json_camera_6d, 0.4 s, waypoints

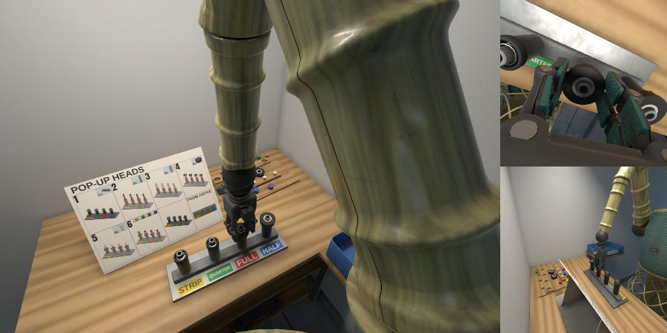R -28 193 683, 0 78 62, 83 -34 43, 49. Base. Camera 712, 0 -78 -63
{"arm": {"position": [-0.028, 0.193, 0.683], "rotation": [-0.551, -0.522, 0.651, 0.835, -0.343, 0.431], "gripper": 0.049}, "base": [0.000, 0.000, 0.000]}

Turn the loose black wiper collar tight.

{"arm": {"position": [-0.028, 0.193, 0.683], "rotation": [-0.497, -0.543, 0.677, 0.868, -0.309, 0.389], "gripper": 0.062}, "base": [0.000, 0.000, 0.000]}
